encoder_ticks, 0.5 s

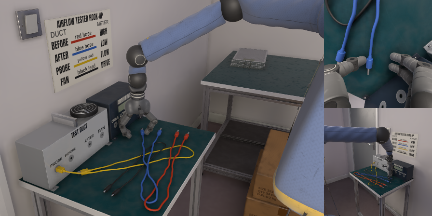R joints 91 23 -117 82 -63 1 97, 862 -132 14, 4 -2 -100, 60 80 1, 60, tips 0 -42 167, 15 40 169, -15 41 169. Torso joints 754. Camera 16 696 685, 59 -69 -42, -76 -65 1
3080,2309,714,2977,1330,2063,3147,60,0,-42,167,15,40,169,-15,41,169,754

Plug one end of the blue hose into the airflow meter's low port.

3081,2318,716,2987,1335,2058,3145,60,0,-42,167,15,40,169,-15,41,169,754
